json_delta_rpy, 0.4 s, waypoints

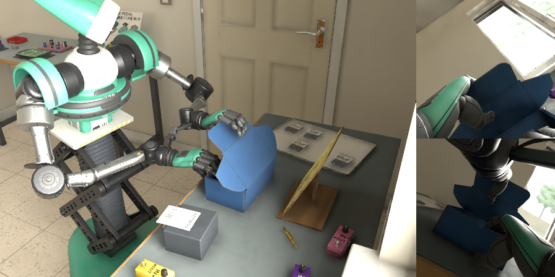R 539 66 852, 66 33 -67, 68 13 73, 52, tips 15 14 124, 21 81 125, 4 80 125, -12 81 122, -27 83 109. L 602 104 984, 89 0 -46, -46 1 -89, 37, tips 15 -21 124, 21 -73 125, 5 -71 126, -13 -71 122, -28 -76 109. Base. Camera 1227 -772 1598, -56 66 -49, 78 63 -4

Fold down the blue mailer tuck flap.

{"right": {"position": {"x": 1.0, "y": 0.1, "z": -1.6}, "rotation": {"roll": 0.3, "pitch": 0.1, "yaw": -0.2}, "thumb": {"thumb_x": 0.1, "thumb_y": -0.1, "thumb_z": 0.0}, "index": {"index_x": -0.1, "index_y": -1.3, "index_z": -0.7}, "middle": {"middle_x": 0.0, "middle_y": 0.2, "middle_z": 0.0}, "ring": {"ring_x": 0.0, "ring_y": 0.3, "ring_z": 0.0}, "little": {"little_x": -1.0, "little_y": -1.1, "little_z": 0.0}}, "left": {"position": {"x": 6.1, "y": 0.8, "z": -11.6}, "rotation": {"roll": -0.6, "pitch": 0.2, "yaw": -0.4}, "grip": 0.37, "thumb": {"thumb_x": 0.0, "thumb_y": -1.0, "thumb_z": 0.6}, "index": {"index_x": 0.0, "index_y": 1.3, "index_z": 0.2}, "middle": {"middle_x": 0.0, "middle_y": 0.3, "middle_z": 0.0}, "ring": {"ring_x": -0.1, "ring_y": -1.1, "ring_z": 0.1}, "little": {"little_x": 0.8, "little_y": -5.2, "little_z": -0.6}}, "base": {"forward": 0.1, "left": 0.0, "turn_left": 0.0}}
